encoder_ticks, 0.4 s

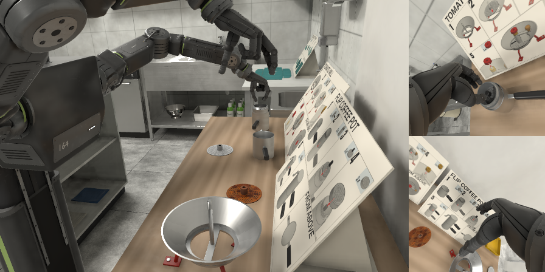R joints 128 15 -100 84 92 -80 68, 546 7 354, 0 0 -100, 100 1 0, 81, tips 13 -11 103, 20 89 104, 5 89 105, -8 34 58, -18 32 51. L joints -37 109 18 76 96 -35 20, 542 592 132, 5 4 -100, -94 -33 -6, 21, tips 13 -23 104, 20 -56 105, 5 -56 105, -9 -33 56, -18 -33 50. Torso joints 704. Base. Camera 606 -607 461, -23 90 -38, 97 22 -6
3508,2224,911,3003,3099,1133,2820,81,13,-11,103,20,89,104,5,89,105,-8,34,58,-18,32,51,1626,3290,2248,2914,3136,1650,2279,21,13,-23,104,20,-56,105,5,-56,105,-9,-33,56,-18,-33,50,704,0,0,2048

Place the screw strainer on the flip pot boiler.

3507,2424,812,3168,3103,1300,2662,81,13,-10,103,20,89,104,5,89,105,-8,34,56,-17,33,51,1757,3147,2285,3016,3226,1549,2140,40,13,-14,104,20,-66,105,5,-66,105,-9,-33,56,-18,-33,49,705,0,0,2048
